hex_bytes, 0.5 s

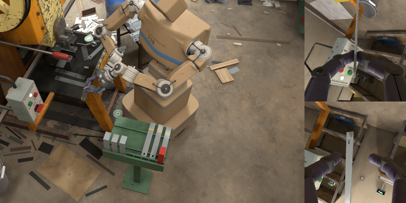R -290 1550 1120, -55 41 -72, 83 33 -45, 42, tips 0 -30 146, 0 29 146. L -300 1406 1023, -82 53 -21, 47 43 -77, 0, tips 0 7 145, 0 -6 145. Base. Camera 1655, 4 83 56, 100 -5 0

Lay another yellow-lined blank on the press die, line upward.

800800800800800800AA68008008008008008008337A88277F5819738FFF800800800800800800800800800
